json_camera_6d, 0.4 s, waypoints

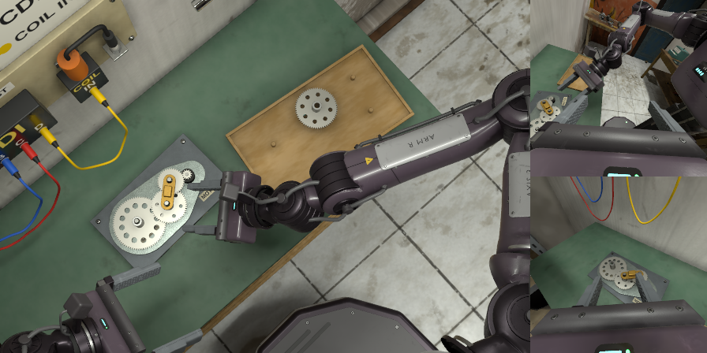R -120 53 1236, -81 3 59, 9 -98 18, 60. L -132 179 1041, 80 -28 52, 54 71 -45, 110. Camera 1366, 0 -18 -98
{"right": {"position": [-0.120, 0.053, 1.236], "rotation": [-0.582, -0.201, -0.788, 0.093, -0.979, 0.181], "gripper": 0.060}, "left": {"position": [-0.132, 0.179, 1.041], "rotation": [0.241, -0.647, -0.723, 0.544, 0.707, -0.451], "gripper": 0.110}}

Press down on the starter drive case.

{"right": {"position": [-0.085, 0.078, 1.219], "rotation": [-0.583, -0.201, -0.787, 0.092, -0.979, 0.182], "gripper": 0.060}, "left": {"position": [-0.132, 0.179, 1.041], "rotation": [0.242, -0.647, -0.723, 0.544, 0.707, -0.451], "gripper": 0.110}}
